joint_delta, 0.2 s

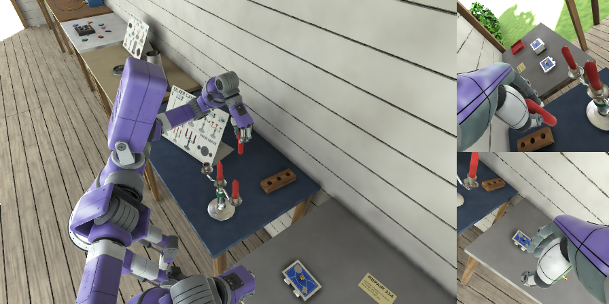R joints 143 94 -84 102 110 -90 -20, 380 -421 333, 1 -1 -100, 82 57 0, 35, tips 14 22 124, 24 72 125, 6 72 125, -10 40 66. L joints 98 43 -32 107 92 -99 -2, 464 144 335, 3 -1 -100, -49 87 -3, 14, tips 15 -31 124, 24 -60 125, 6 -60 125, -10 -43 56. Torso joints 448. Base. Camera 352 -650 1035, 6 72 -70, 100 -9 -1

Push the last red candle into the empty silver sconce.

R501500502500500498501501t500500500i500500500m500500500r500501500 L479530525573591501491487t502485495i498509497m500507497r500500500
